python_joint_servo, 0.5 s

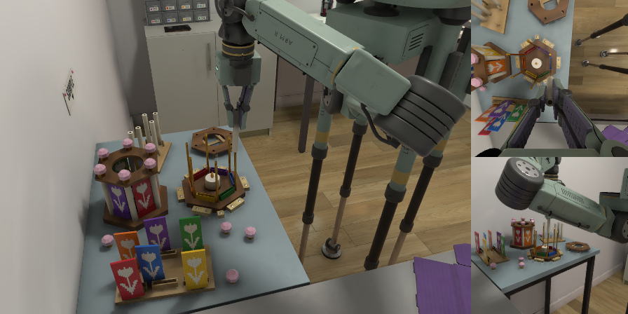R joints -52 106 55 128 55 103 31, 513 -97 228, 2 -3 -100, -89 45 -3, 10. Torso joints 619. Base. Camera 958 420 617, -53 -61 -59, -76 66 -1
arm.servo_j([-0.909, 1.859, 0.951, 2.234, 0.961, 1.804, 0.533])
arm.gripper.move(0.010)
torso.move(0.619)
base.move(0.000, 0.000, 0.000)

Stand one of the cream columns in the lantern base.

arm.servo_j([-0.914, 1.843, 0.970, 2.260, 0.981, 1.789, 0.529])
arm.gripper.move(0.000)
